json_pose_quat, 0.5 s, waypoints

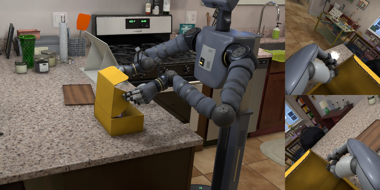R 609 -86 183, 77 50 -39, 55 -84 0, 0, tips 17 38 124, 26 53 126, 6 51 124, -11 43 56, -22 42 51. L 595 149 184, 83 -40 -39, -44 -90 0, 0, tips 17 -38 124, 23 -54 126, 6 -52 124, -10 -43 56, -22 -42 51. Base. Camera 1084 1506 735, -36 -86 -35, -93 36 6
{"right": {"position": [0.609, -0.086, 0.183], "rotation": [0.158, -0.800, -0.239, -0.527], "gripper": 0.000, "thumb": [0.017, 0.038, 0.124], "index": [0.026, 0.053, 0.126], "middle": [0.006, 0.051, 0.124], "ring": [-0.011, 0.043, 0.056], "little": [-0.022, 0.042, 0.051]}, "left": {"position": [0.595, 0.149, 0.184], "rotation": [0.123, 0.813, -0.189, 0.536], "gripper": 0.000, "thumb": [0.017, -0.038, 0.124], "index": [0.023, -0.054, 0.126], "middle": [0.006, -0.052, 0.124], "ring": [-0.010, -0.043, 0.056], "little": [-0.022, -0.042, 0.051]}, "base": [0.000, 0.000, 0.000]}

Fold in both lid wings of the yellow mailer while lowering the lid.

{"right": {"position": [0.580, -0.066, 0.154], "rotation": [0.159, -0.815, -0.195, -0.522], "gripper": 0.001, "thumb": [0.018, 0.057, 0.116], "index": [0.020, 0.039, 0.121], "middle": [0.005, 0.047, 0.121], "little": [-0.021, 0.041, 0.051]}, "left": {"position": [0.567, 0.125, 0.155], "rotation": [0.123, 0.827, -0.140, 0.531], "thumb": [0.017, -0.055, 0.117], "index": [0.021, -0.040, 0.121], "middle": [0.006, -0.047, 0.122], "ring": [-0.011, -0.042, 0.056], "little": [-0.021, -0.041, 0.051]}}
